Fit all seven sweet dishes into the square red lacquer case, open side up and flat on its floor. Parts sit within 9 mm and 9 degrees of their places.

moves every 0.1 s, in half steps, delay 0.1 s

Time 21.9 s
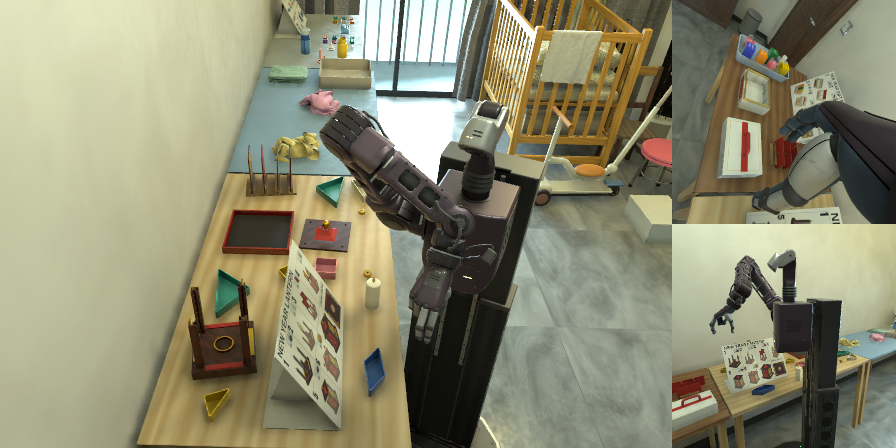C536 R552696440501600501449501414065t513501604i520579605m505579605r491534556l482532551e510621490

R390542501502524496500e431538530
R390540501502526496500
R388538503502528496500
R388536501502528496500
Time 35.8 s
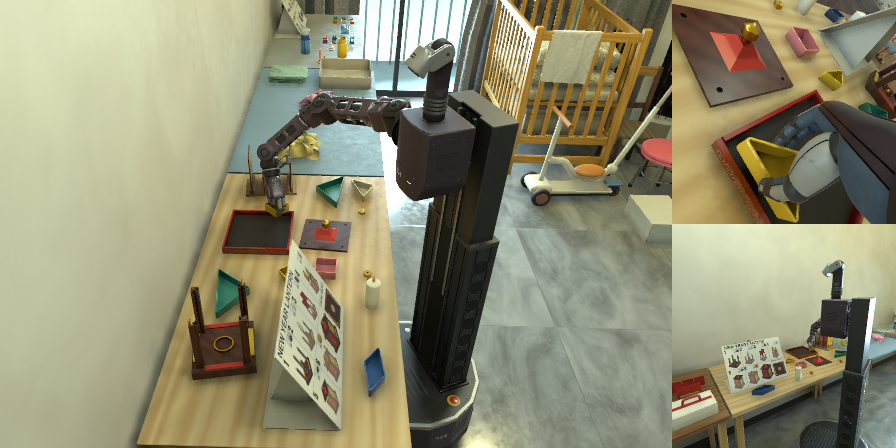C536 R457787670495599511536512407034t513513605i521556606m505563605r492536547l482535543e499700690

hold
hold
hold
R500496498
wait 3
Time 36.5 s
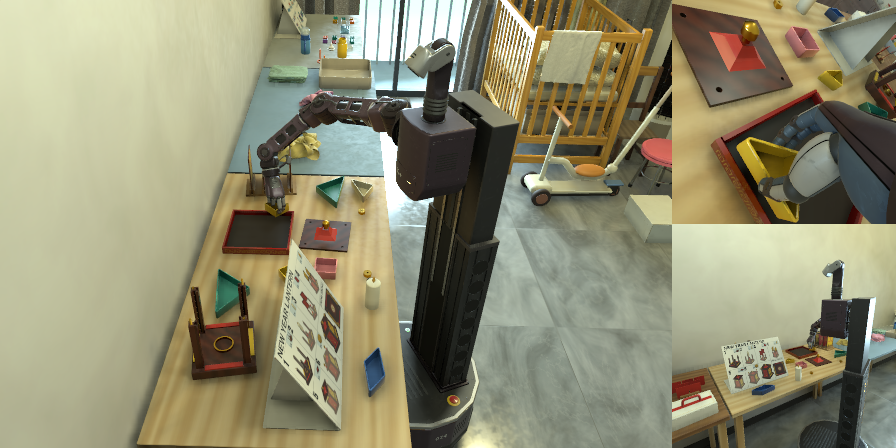C536 R457787670495599511536512407034t513513605i521556606m505563605r492536547l482535543e499699690

R502500498
R504504498500498502500
R504508498
R504510498
R502510498
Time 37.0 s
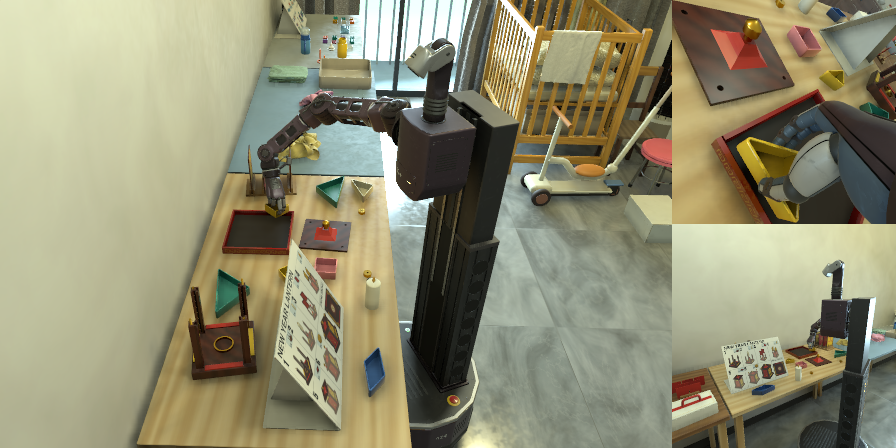C536 R457788670494599511536513408034t513513605i521556606m505563605r492536547l482535543e499700690

R502510498
R502510498
R502510498
R502510500
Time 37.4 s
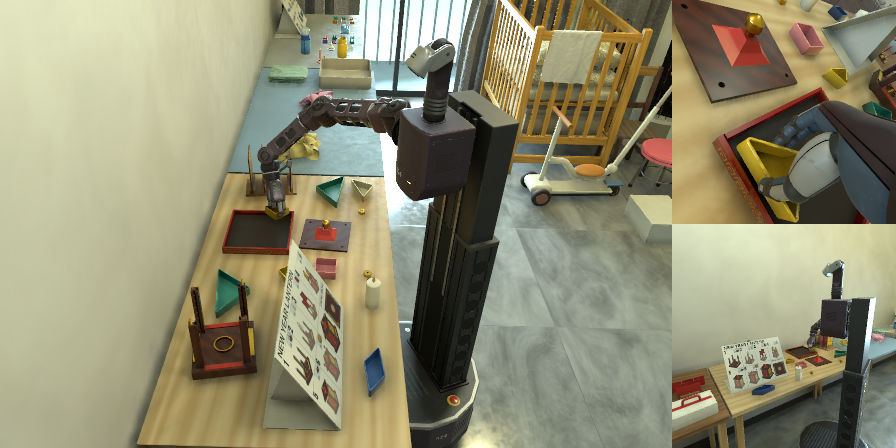C536 R457791670494599511536513408034t513513605i521556606m505563605r492536547l482535543e499702688

R502510500
R502512498
R502512498
R502510498
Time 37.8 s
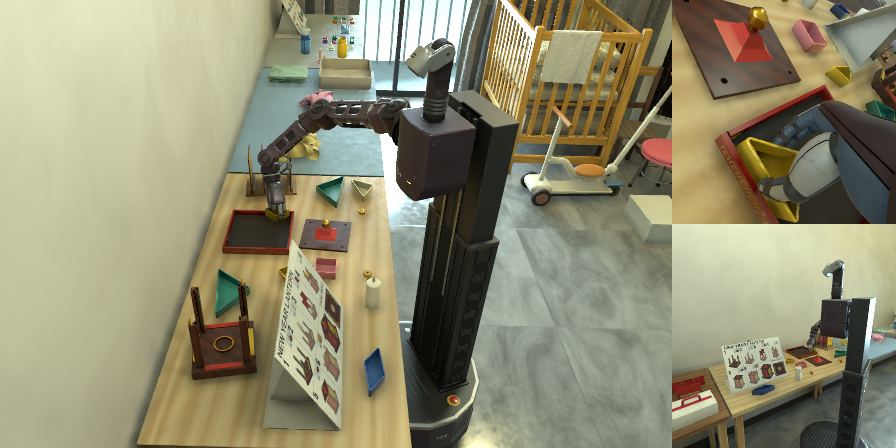C536 R457793670494599511536513408034t513513605i521556606m505563605r492536547l482535543e498703687

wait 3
Rt501509499i499495499m500496499
R500498500t500499500i500499500m500499500
R500496500t500498500i500502500m500502500
R502492498t500496500i500504500m500504500
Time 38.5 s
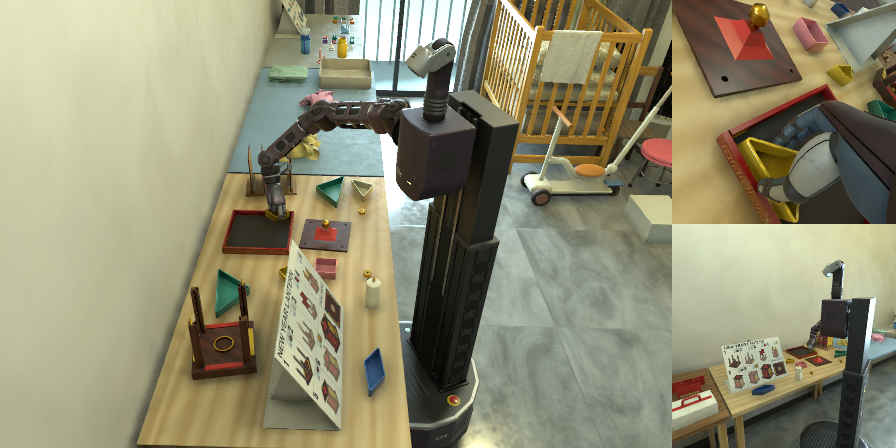C536 R457794670494599511536513408036t513512605i520557606m505563605r492536547l482535543e498704687

R504472498t500491500i500517499m500511500r500500501l500500501
R510450494t500480499i500527499m500521500r500497503l501498502
R521442479500504500500t500483499i499523500m500519500r500499505l500498504
R535446461500508500500t499490499r500499503l500499503e527452539
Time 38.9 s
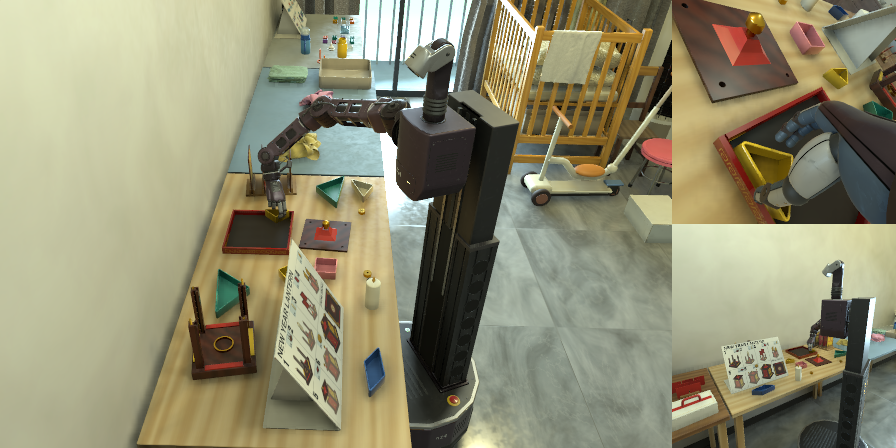C536 R457789669494599511536513408060t513501605i521573606m505575606r492535548l482534544e500701690

R550464435504512502500i499505499r500500502l500500502e523458531
R561478410508514504500r500500502l500501503
R565490398508516504500
R565496394506518504500r500500502l500500501
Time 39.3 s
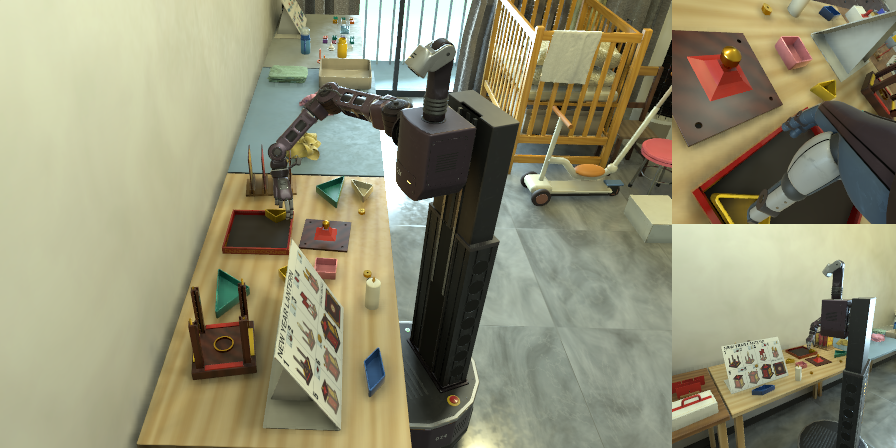C536 R466782658493599515529516406081t512491604i520587605m505587605r492534552l482533547e504692696

R565500394502520502500r500500502l500500501
R565502396498522500500r500500502l501499501
R567502398492522498500
R567502400488522496500
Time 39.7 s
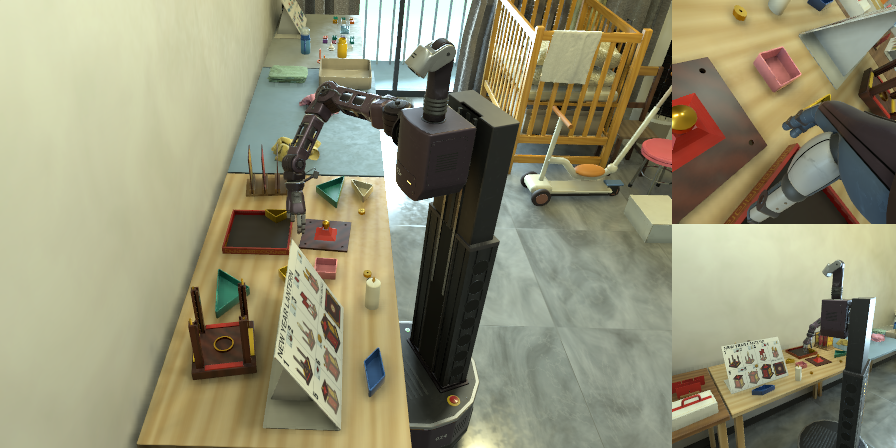C536 R479781637493598519516519403081t512491604i520587605m505587605r492534554l482533549e502692694

R569502402482520495500
R565502402480520495500
R559508402480518495500
R551514404484516496500
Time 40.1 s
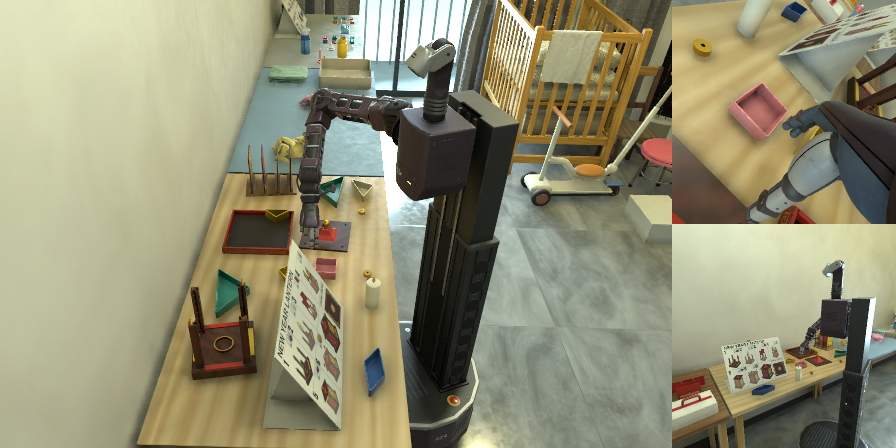C536 R492782618498600509503509400081t512491604i520587605m505587605r492534555l482533550e498697690

R538518419488512498500
R526518437492508500500
R515514466496506500500
R506506486
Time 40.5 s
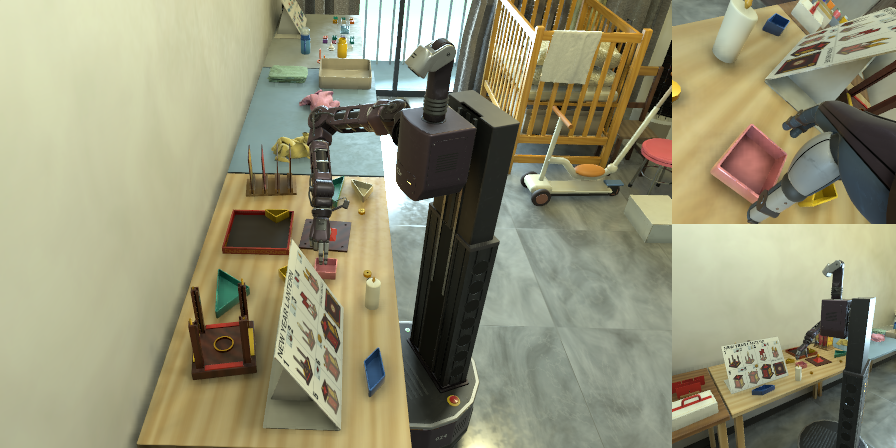C536 R500785601500600500495500400081t512491604i520587605m505587605r492534555l482533550e497710683

hold
hold
hold
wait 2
R502500500
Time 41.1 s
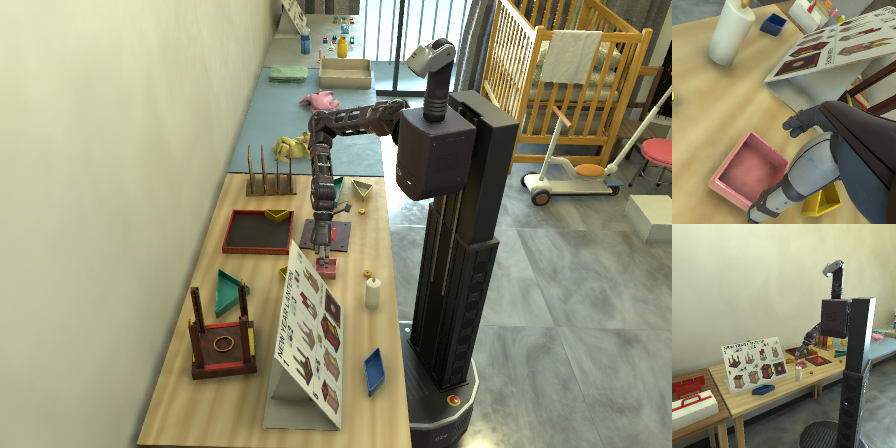C536 R501786599500600499493499400081t512491604i520587605m505587605r492534555l482533550e497712682

hold
hold
R500500500
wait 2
R502518498t500498500i500502500m500503500
R502534500502500502500
R502542500
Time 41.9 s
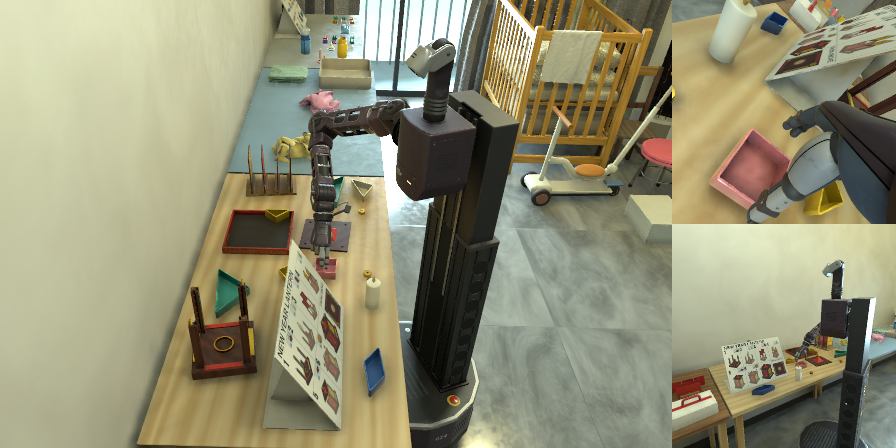C536 R501788600500600500493500400081t512490603i520589604m505588605r492534555l482533550e497712682

R502538498
R502530498
R502520498
R502510500
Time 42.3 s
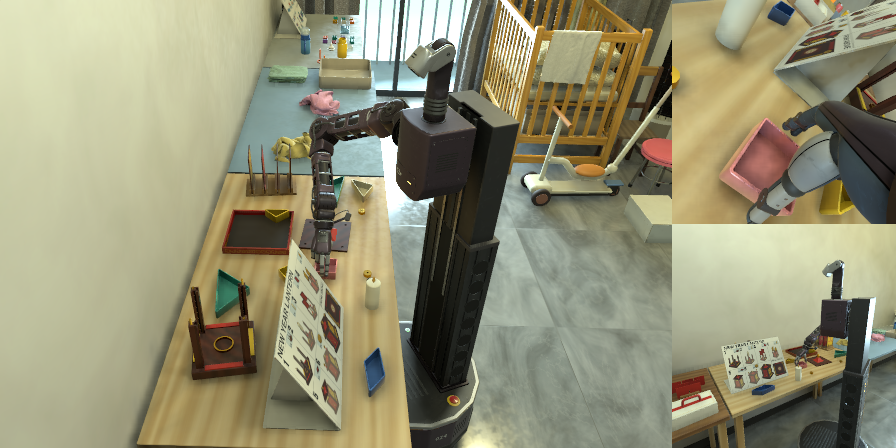C536 R501795600500600500493500400081t512490603i520588605m505590605r492534555l482533550e498717680

hold
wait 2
R500500498t500506502i500495501m500495500
Ri500495501
Rt500505501i500497500m500495500
